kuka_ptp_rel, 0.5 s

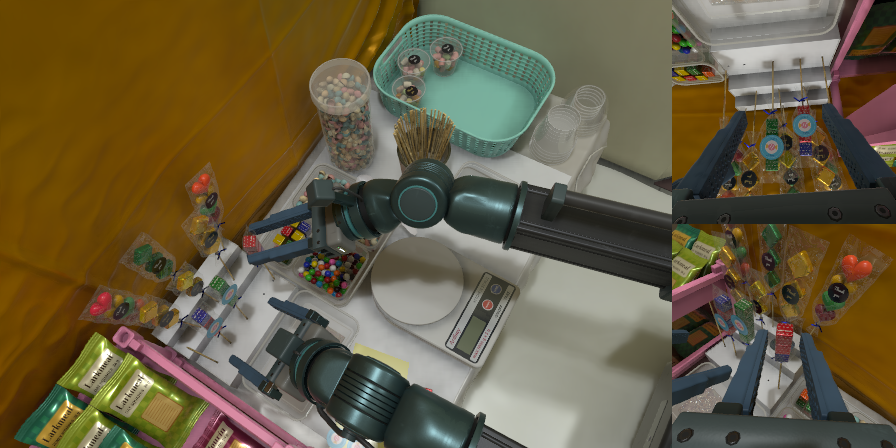R joints -13 143 143 39 -33 137, 895 109 205, 74 53 -42, 57 -82 -2, 33. L joints 3 90 120 4 -40 -5, 843 206 154, 77 0 -64, 0 100 0, 80. Torso joints 67. Camera 604 232 843, 31 -28 -91, -84 -53 -12

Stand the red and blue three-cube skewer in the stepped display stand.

R: PTP_REL {A1 -0.06, A2 1.4, A3 1.4, A4 -0.01, A5 0.07, A6 0.03}
R: GRIP(27.7)
